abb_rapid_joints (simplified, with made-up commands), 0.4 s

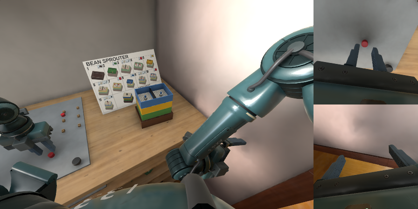R joints 108 -13 -139 118 -92 106 -101, 352 -170 93, 48 -82 -33, 38 -15 91, 110. L joints 102 119 -111 127 79 -86 46, 218 483 57, 0 1 -100, 59 -80 -1, 31. Torso joints 353. Base. Camera 110 22 488, 72 19 -67, 26 -97 0
T_ROB_R: MoveAbsJ [108.5,-12.7,-139.3,118.1,-92.3,105.6,-100.8], v10, fine, tool0;
T_ROB_R: g_MoveTo 110.0;
T_ROB_L: MoveAbsJ [102.0,119.0,-110.7,126.6,78.8,-85.7,45.5], v10, fine, tool0;
T_ROB_L: g_MoveTo 31.3;
Set_torso [353.1];
Set_base [0.0,0.0,0.0];

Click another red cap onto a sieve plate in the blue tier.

T_ROB_R: MoveAbsJ [108.2,-12.8,-139.5,117.8,-92.4,105.6,-100.7], v10, fine, tool0;
T_ROB_L: MoveAbsJ [103.9,120.2,-113.4,125.9,77.0,-85.4,44.1], v30, fine, tool0;
Set_torso [354.8];
Set_base [0.1,0.2,0.0];
